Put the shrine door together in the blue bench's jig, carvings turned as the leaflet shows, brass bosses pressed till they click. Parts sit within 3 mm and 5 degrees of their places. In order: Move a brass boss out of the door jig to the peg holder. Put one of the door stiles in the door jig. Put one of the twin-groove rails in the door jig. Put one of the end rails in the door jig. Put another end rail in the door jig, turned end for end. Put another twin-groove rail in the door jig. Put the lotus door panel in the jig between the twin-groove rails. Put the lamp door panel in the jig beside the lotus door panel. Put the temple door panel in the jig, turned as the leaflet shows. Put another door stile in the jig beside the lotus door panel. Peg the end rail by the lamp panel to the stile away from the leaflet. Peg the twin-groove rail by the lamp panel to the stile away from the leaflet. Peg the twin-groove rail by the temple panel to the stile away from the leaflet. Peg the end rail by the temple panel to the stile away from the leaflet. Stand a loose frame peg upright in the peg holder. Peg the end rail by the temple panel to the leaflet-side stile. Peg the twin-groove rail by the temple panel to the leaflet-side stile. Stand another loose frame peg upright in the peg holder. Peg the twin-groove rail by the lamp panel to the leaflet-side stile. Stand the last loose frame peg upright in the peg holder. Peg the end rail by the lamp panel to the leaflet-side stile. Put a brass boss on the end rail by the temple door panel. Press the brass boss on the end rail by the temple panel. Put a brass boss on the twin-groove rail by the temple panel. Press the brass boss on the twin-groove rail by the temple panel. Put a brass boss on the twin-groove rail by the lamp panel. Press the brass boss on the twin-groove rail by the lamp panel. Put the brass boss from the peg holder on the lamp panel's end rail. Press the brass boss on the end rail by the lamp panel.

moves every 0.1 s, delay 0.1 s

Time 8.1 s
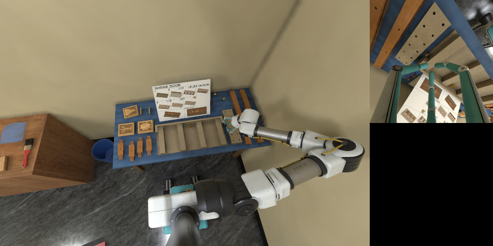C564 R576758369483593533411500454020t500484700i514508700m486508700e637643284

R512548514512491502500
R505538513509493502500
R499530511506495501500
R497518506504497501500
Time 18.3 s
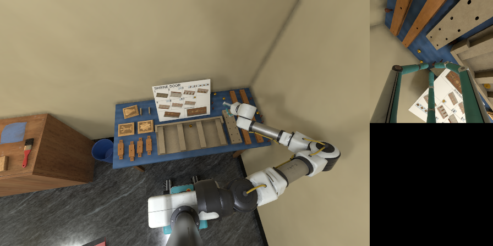C564 R575747402488580558413519454020t500484700i514508700m486508700e635658290

R493486504499496495500e497489508
R494487504500497496500e497491508
R496487503500497496500e498491506
R496488502500497496500
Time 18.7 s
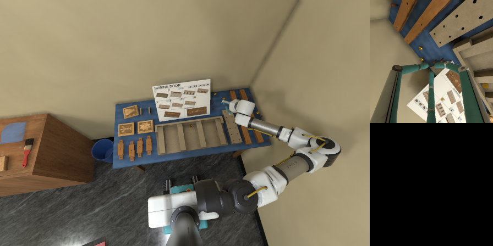C564 R574743404489581557416524451020t500484700i514508700m486508700e634655293

R497489502500497496500
R498491501
R499491502500498497500
R499491501
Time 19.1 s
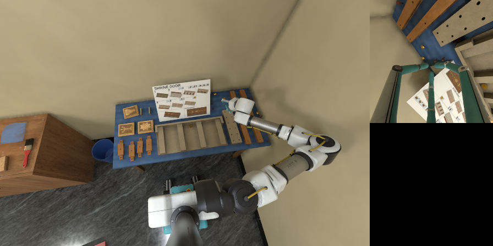C564 R573741405491582557419527448020t500484700i514508700m486508700e634653294

R499493500500499498500
R499494500
hold
R499497499500500499500
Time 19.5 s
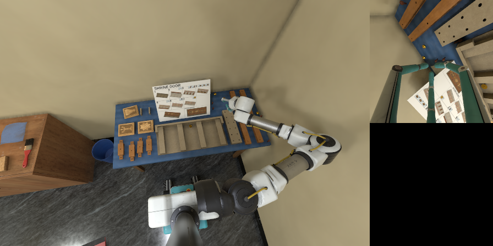C564 R573739405491582557420528447020t500484700i514508700m486508700e634653295

R499498499
hold
hold
R499510499t500496500i504502500m496502500
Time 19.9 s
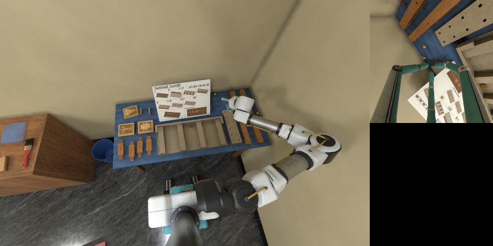C564 R574739405492582557420528447020t500484700i514508700m486508700e633653295

R499523498t500490500i509505500m492505500e498511502
R499542498t500485500i513507500m488507500
R499552498t500484500i514508500m486508500
R499549499t500484500i514508500m485509500
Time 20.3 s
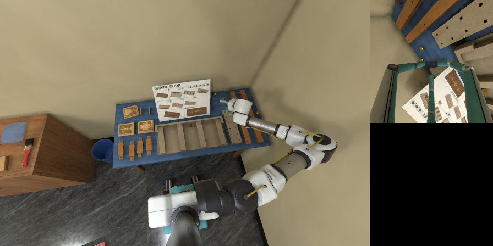C564 R574750405492582556420528448051t500467700i528516700m473515700e632657298

R499539498t500484500i515509500m485509500
R498522498t500483500i515509500m485509500
R499510498t500485500i514508500m486508500
hold
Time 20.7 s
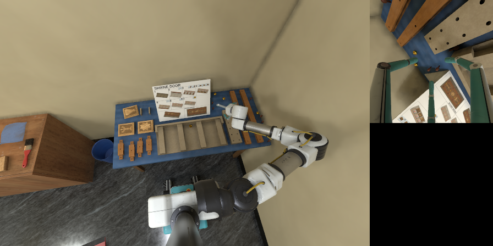C564 R574760405492582556420528448090t500448700i544526700m456526700e631660300

hold
hold
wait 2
R499505499
R499512499
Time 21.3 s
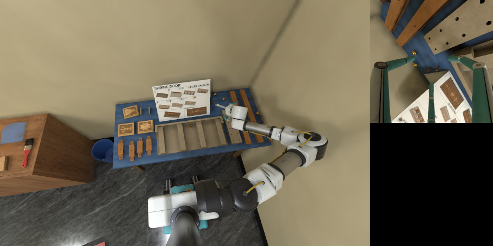C564 R573761405492582557420528447103t500442700i550529700m450529700e630660300

R499519500
R500521500
R500521500
R500521499
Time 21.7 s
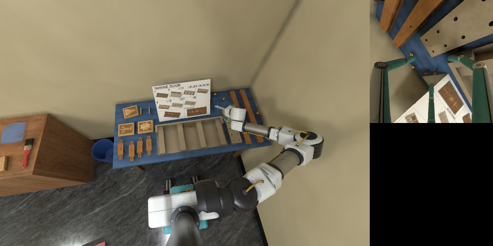C564 R574768405492582557420528447103t500442700i550529700m450529700e629663302

R499521499
R499520500
R499516503
R498511507501499500500
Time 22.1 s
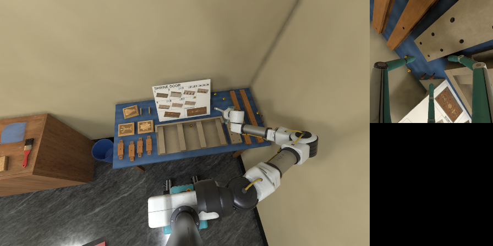C564 R574775406492582557420528448101t500442700i547527700m450529700e627667304

R497506510
R497504514i506504500
R497502516i508505500
R496500516i507504500
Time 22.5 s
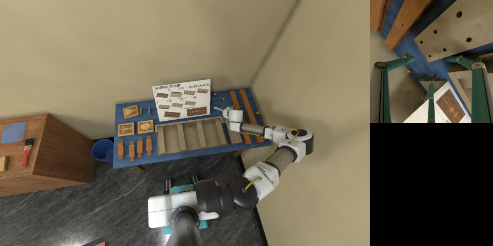C564 R573777410492582557420528447101t500442700i548527699m450529700e625668308

R497499516
R496499516i505503500
R497498517
R497498516i501500500e489498514
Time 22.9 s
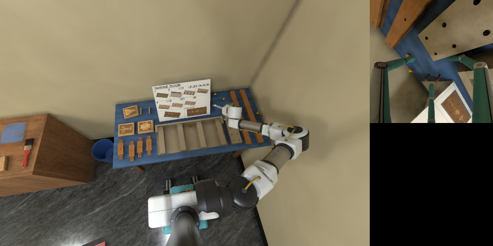C564 R572778416491582557420529447106t500442700i553531699m450529700e622668311

R497497516i498499500e489497514
R496498516i497498500e489499513
R496498516
R497498516
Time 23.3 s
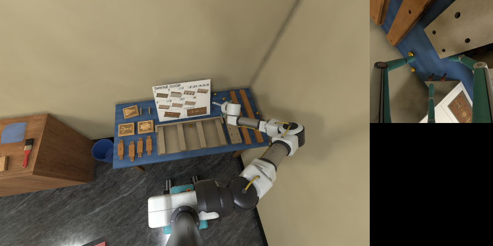C564 R571778422492582557420529447104t500442700i551529699m450529700e618668316

R496498515
R496498515
R496498515
R497498515
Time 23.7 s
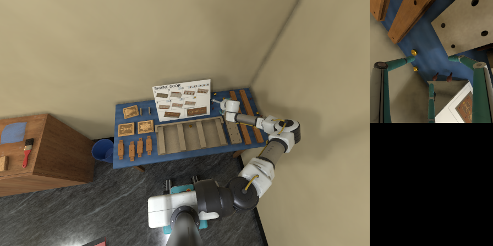C564 R570778428491582557420529447104t500442700i551529699m450529700e614668319

R498499511
R498497507
R499488502
R499478499
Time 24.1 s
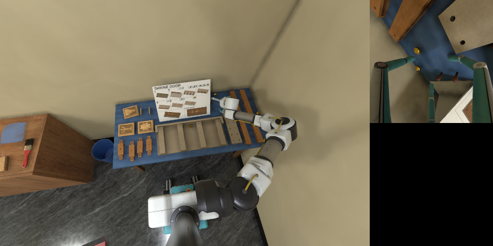C564 R570777431491582557420529447104t500442700i551529699m450529700e613667321

R499468498e509487493
R499464498e510488492
R499464498
R499469498
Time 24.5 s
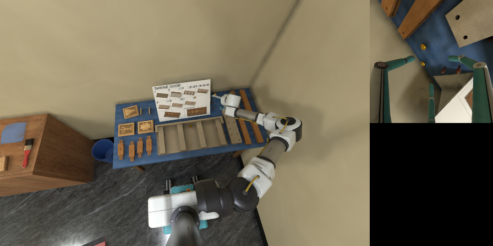C564 R570766431491582557420529447104t500442700i551529699m450529700e616663319

R499478499
hold
hold
hold
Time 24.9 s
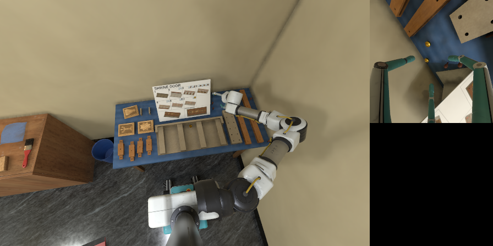C564 R570761431491582557420529447104t500442700i551529699m450529700e617660318

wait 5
R500498488498500500500
R502498476496500499500
R505497459494501499500
R506497447492501499500
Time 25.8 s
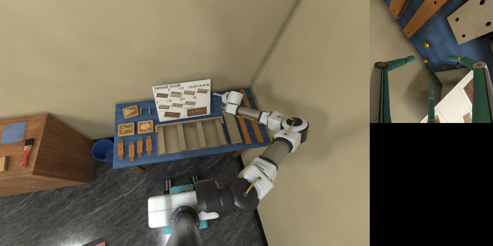C564 R570761426492583555420528446104t500442700i551529699m450529700e620659315

R507498440489500499500
R506500441488500498500
R505503452490500498500
R503506466
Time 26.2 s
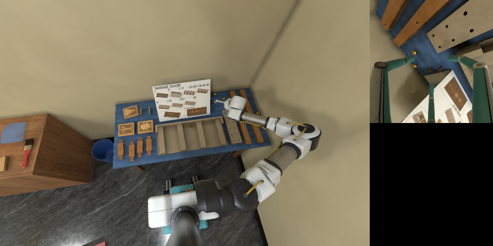C564 R573761407494589545420523444104t500442700i551529699m450529700e627657306

R502506481
R500503491
hold
hold
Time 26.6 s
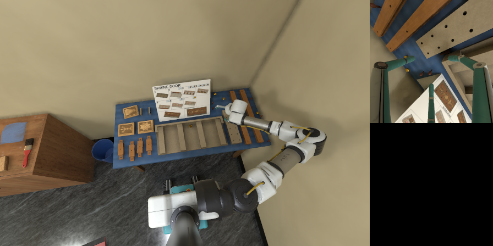C564 R574763400494591542420521443104t500442700i551529699m450529700e628657304

hold
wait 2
R499505499
R499512499
R499519499
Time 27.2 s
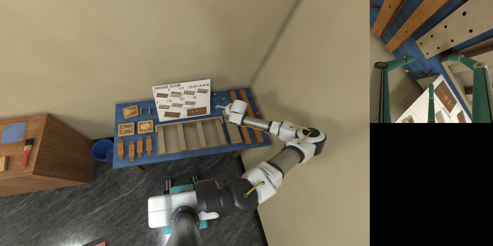C564 R574765400495591542420521443104t500442700i551529699m450529700e628658305

R499520499
R499521498
R499521499
R498521498
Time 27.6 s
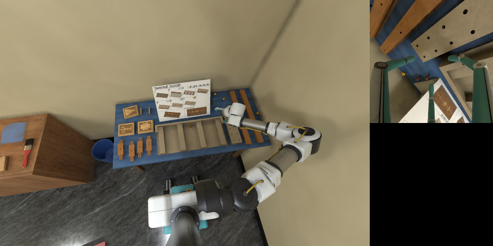C564 R574772400494591542420521443104t500442700i551529699m450529700e627660306

R499520500
R498517502
R498512505
R497506509
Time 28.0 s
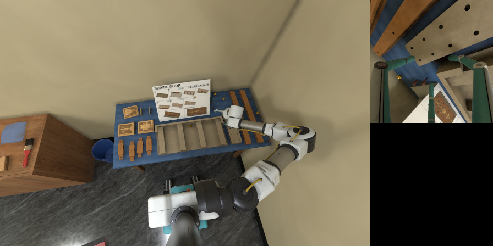C564 R574779401495591542421521443104t500442700i551529699m450529700e625663308

R497502513
R497500515
R497499515
R497498515
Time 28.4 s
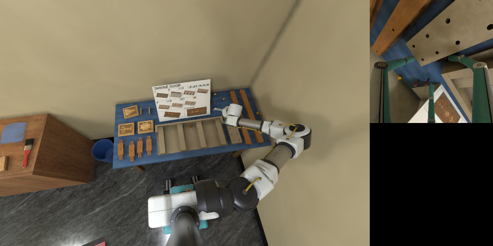C564 R573780406494591542420521443104t500442700i551529699m450529700e622665312

R496498515
R497498516
R497498516
R497498516
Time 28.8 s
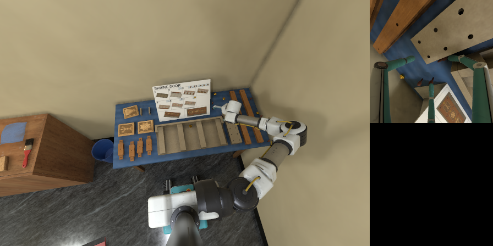C564 R572780411494591542421521443104t500442700i551529699m450529700e619665315

R498498515
R498498515
R498498516
R497498516
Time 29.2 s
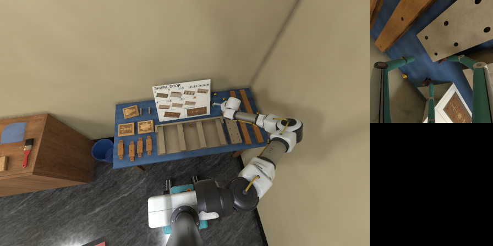C564 R572780417494591542420521443104t500442700i551529699m450529700e615665319

R497498516
R497498515
R497498515
R497498515
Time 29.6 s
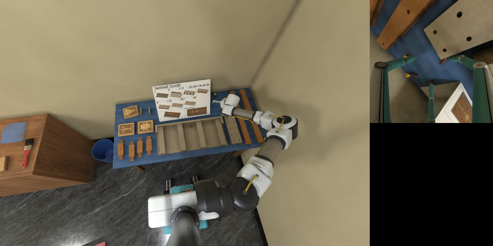C564 R571780423494591542421521443104t500442700i551529699m450529700e611665323

R497498516
R497498515
R497499513
R498499508
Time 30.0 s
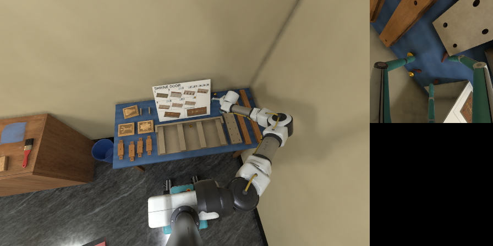C564 R570780428494591542420521443104t500442700i551529699m450529700e608666325

hold
hold
R499498499
hold
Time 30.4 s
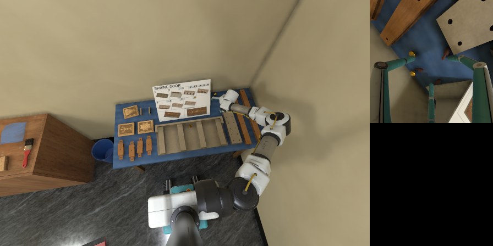C564 R570780430494591542420521443104t500442700i551529699m450529700e606666327

hold
hold
hold
hold
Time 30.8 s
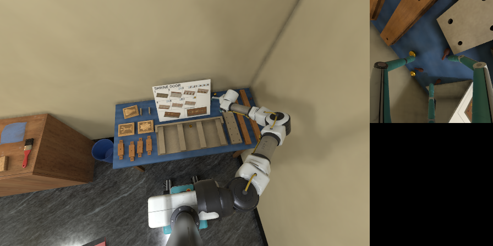C564 R570780430494591542421521443104t500442700i551529699m450529700e606666327

R500494496e502496498
R500489493e505493497
R500480493e507488496
R499473495
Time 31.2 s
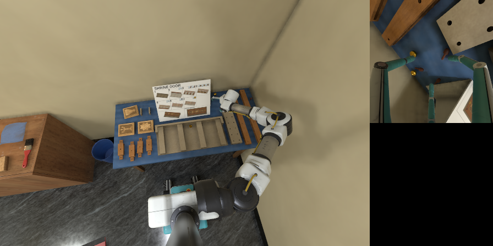C564 R570777429495591542420521443104t500442700i551529699m450529700e608664326

R499468497
R499467498
R499470499
R499475499
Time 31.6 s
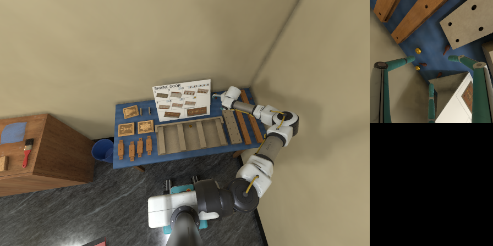C564 R570767428495591542420521443104t500442700i551529699m450529700e611659324

R499484499
hold
R499496499500499500500
hold
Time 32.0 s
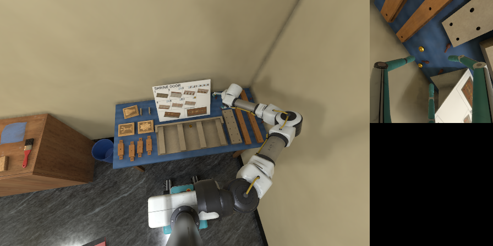C564 R570764428494591542421521443104t500442700i551529699m450529700e612657323

hold
hold
R499499498
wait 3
R496498489t500501500i497499500m502499500
R493498478499500499500t500507500i493496500m507496500
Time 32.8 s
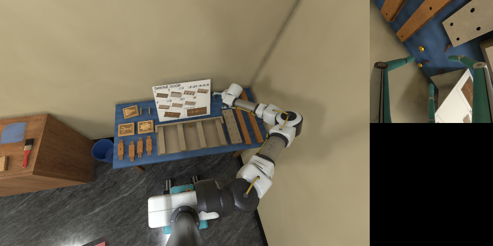C564 R570763428494591542421521443104t500442700i551529699m450529700e612657323

R488498462497500499500t500511500i489494500m510494500
R484498450496500498500t500511499i490494500m510494500e516496484
R481498442496500498500t500511499i490494500m510494500e518496481
R478498439496500498500t500512500i490494500m510494500e516498483
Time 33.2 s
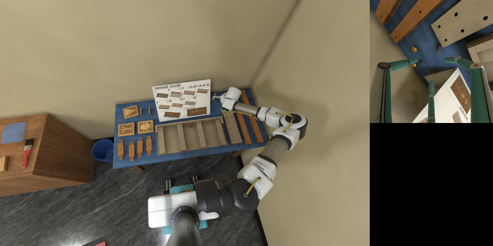C564 R567763415496592539421521442078t500454699i539523699m461523700e618656318

R474499441495500498500t500512500i490494500m511494500e511499488
R468500444495500498500t500512500i490494500m511494500e506500493
R459499451495500497500t500506500i495497500m505497500e497500503
R452500456495500497500i497498499m503498499e487501515
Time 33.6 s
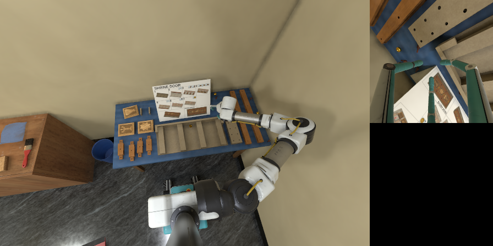C564 R558763396498594535422520441047t500470699i526515700m474515700e620656315

R445501464495500497500t500502500i498499500m502499500
R441502470495500497500t500505500i496498500m504498500
R439500476495500498500
R438501477495500498500m503498499
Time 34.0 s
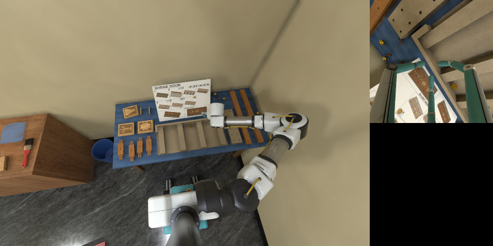C564 R540763383501596530422520440039t500475699i523513699m478513700e611656324

R438504478495500498500t500502499i497499499m503498499e455502534
R440507479495500497500t500500501i499500500m500499500
R447513483495500498500t500499500
R457520488496500498500m499501501
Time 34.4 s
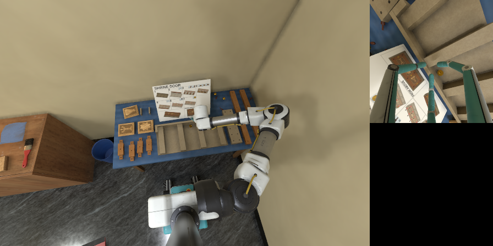C564 R520766376504597524423518439035t500476700i521512699m480511699e594658336

R472524494497499499500
R485523499498499499500
R494515500
hold
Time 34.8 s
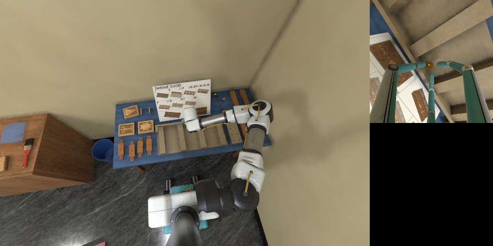C564 R512773374506598520423517438036t500475699i521513699m479512700e588662339

R499501499
hold
hold
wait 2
R499504500
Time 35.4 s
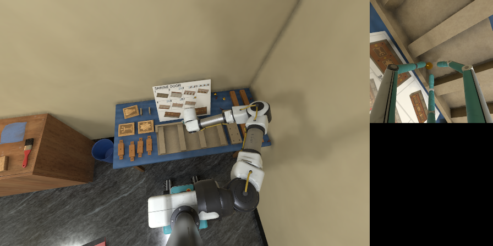C564 R511775374506598520424517438036t500475699i521513699m479512700e587663340

R500509501
R500513502
R500513502
R501513502
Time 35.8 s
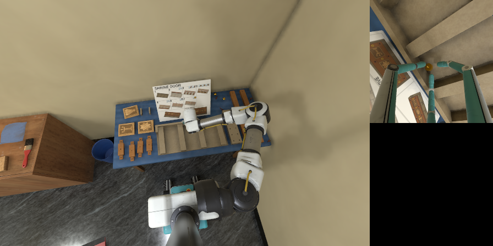C564 R511779375506598520424517438036t500475699i521513699m479512700e586666340

R500511501
R500507500
hold
hold
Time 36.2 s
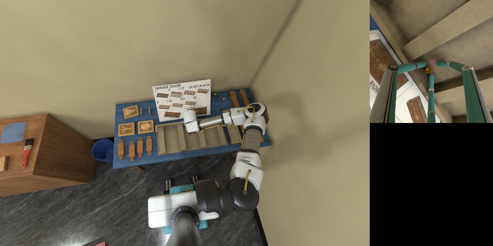C564 R511782375506598520424517438036t500475699i521512699m479512700e585668340

Rt500502500i498499500m503498499
Rt500504500i497498500m505497499
Rt500504500i497498500m504497500
Rt500504500i497498500m503498500
Rt500504500i497498500m504498500
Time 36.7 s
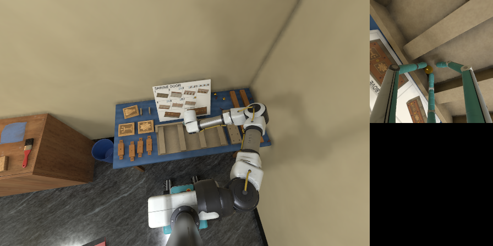C564 R511782375506598520424517438028t500479699i518511699m483510699e585668340

Rt500504500i497498500m504498500
Rt500504500i497498500m500500501
Rt500499500i497498500m499500500
Ri497498500
